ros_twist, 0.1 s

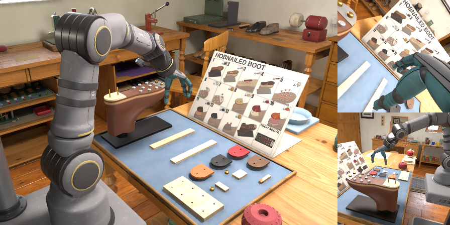R 500 170 201, 0 -1 -100, 100 -1 0, 75, tips 13 -4 104, 18 83 106, 3 84 105. Base. Camera -140 -553 609, 58 69 -43, 76 -64 -1

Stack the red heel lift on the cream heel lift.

twist: {linear: {x: 0.117, y: -0.163, z: -0.120}, angular: {x: 0.00, y: 0.00, z: 0.00}}
gripper: {position: 0.075}
thumb: {thumb_x: 0.000, thumb_y: 0.000, thumb_z: 0.000}
index: {index_x: 0.000, index_y: 0.000, index_z: 0.000}
middle: {middle_x: 0.000, middle_y: 0.000, middle_z: 0.000}
cmd_vel: {linear: {x: 0.000, y: 0.000}, angular: {z: 0.00}}
